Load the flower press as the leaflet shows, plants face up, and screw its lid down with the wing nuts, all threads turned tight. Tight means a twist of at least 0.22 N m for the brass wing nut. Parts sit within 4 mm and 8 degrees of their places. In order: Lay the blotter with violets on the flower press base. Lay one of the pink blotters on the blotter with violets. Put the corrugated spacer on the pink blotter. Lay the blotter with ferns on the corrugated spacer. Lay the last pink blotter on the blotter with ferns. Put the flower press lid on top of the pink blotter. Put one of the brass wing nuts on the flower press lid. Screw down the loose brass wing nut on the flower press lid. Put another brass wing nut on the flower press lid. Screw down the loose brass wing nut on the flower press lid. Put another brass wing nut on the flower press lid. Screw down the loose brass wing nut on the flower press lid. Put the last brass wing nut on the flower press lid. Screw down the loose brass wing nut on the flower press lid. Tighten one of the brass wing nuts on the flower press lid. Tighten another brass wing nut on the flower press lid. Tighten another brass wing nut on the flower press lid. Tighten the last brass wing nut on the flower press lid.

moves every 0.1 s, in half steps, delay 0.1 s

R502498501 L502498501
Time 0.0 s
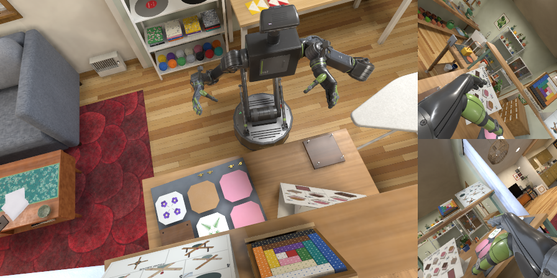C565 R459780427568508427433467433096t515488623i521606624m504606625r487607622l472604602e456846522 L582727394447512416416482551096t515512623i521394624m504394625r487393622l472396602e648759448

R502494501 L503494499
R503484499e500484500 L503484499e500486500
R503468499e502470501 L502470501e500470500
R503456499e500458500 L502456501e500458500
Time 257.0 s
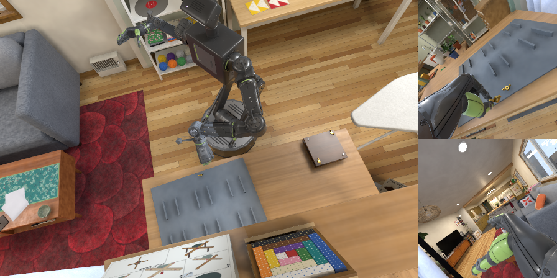C565 R350750521486508401406467511096t515488623i521606624m504606625r487607622l472604602e422815584 L450817361500600499470501596000t515460624i516447625m506455563r490457555l478458550e519757381

B500518531
L506502497502500501500 B500523541
B500528551
B500533559
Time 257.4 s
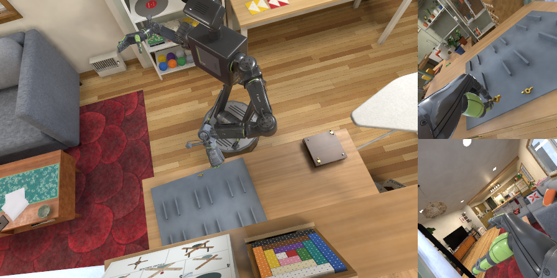C565 R354750506495508400405467503096t515488623i521606624m504606625r487607622l472604602e421815574 L467817354500600500462501593000t515460624i516447625m506455563r490457555l478458550e535757380

B500537565
B499540570
B498542575
B498543578
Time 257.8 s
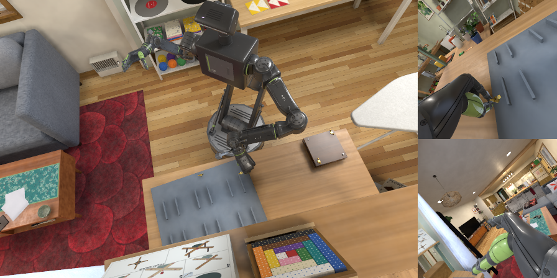C565 R367750471514508401407468485096t515488623i521606624m504606625r487607622l472604602e420815552 L508818345500600500445500584000t515460624i516447625m506455563r490457555l478458550e569757383

L503496502 B498544580
B499545580
B499544579
B499542576
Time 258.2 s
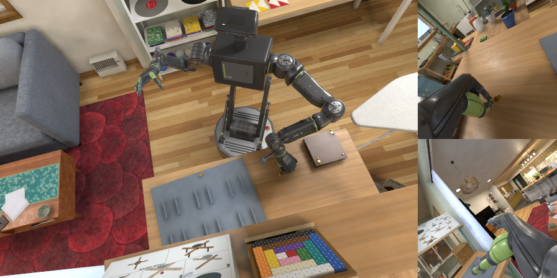C565 R393750434537508407413467463096t515488623i521606624m504606625r487607622l472604602e425815525 L560817344500600500427500568000t515460624i516447625m506455563r490457555l478458550e610757396

B498539571
B499536565
B499532557
B500528549
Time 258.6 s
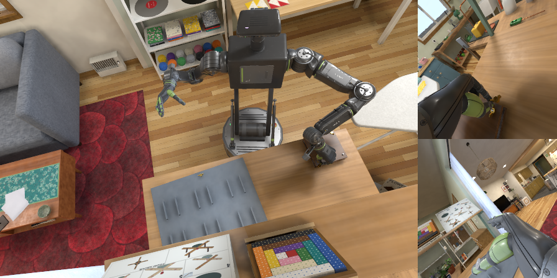C565 R424750406556508417423467445096t515488623i521606624m504606625r487607622l472604602e435815502 L606818355500600500414500551000t515460624i516447625m506455563r490457555l478458550e643757416

B500523541
B500517531
B500511521
B500506510
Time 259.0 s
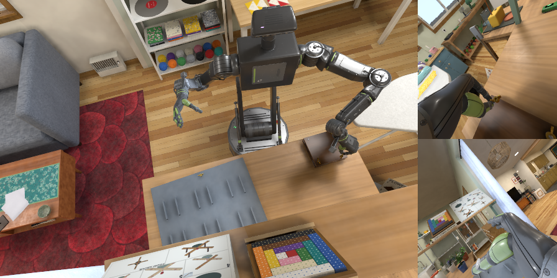C565 R446750393566508426431467435096t515488623i521606624m504606625r487607622l472604602e444815488 L633818366500600500408500539000t515460624i516447625m506455563r490457555l478458550e662757432

hold
hold
hold
Lt503490497
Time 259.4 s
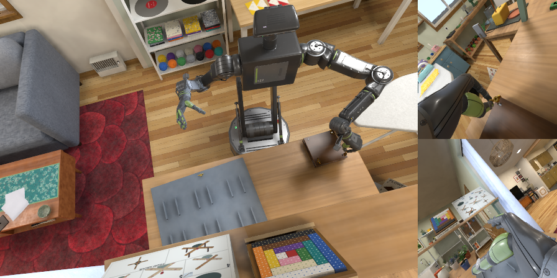C565 R447750392567508426432467435096t515488623i521606624m504606625r487607622l472604602e444815488 L634817367500600500408500538000t515460624i516447625m506455563r490457555l478458550e663757433

hold
hold
hold
hold
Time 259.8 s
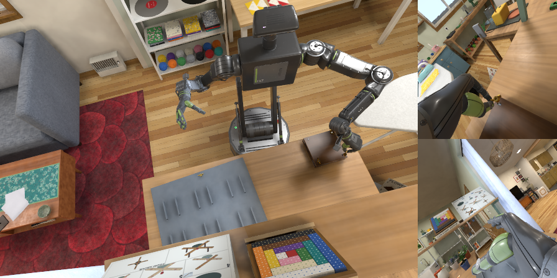C565 R447750392567508426432467434096t515488623i521606624m504606625r487607622l472604602e444815488 L634817367500600500407500538000t516460624i516447625m506455563r490457555l478458550e663757433

L496504507498500496500
L496508511495500493500
L495510513495500493500
L496508511497500494500
